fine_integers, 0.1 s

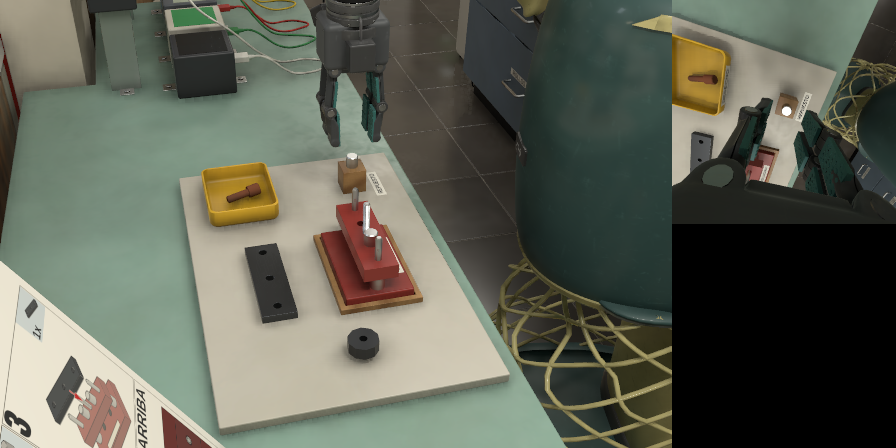R 459 116 114, 0 -1 -100, -97 -23 0, 40. Camera 491 1051 623, -1 -81 -58, -100 1 0
45902,11562,11383,24583,-19472,26,4028

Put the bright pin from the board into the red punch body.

45892,11502,11022,24571,-19464,5,4027
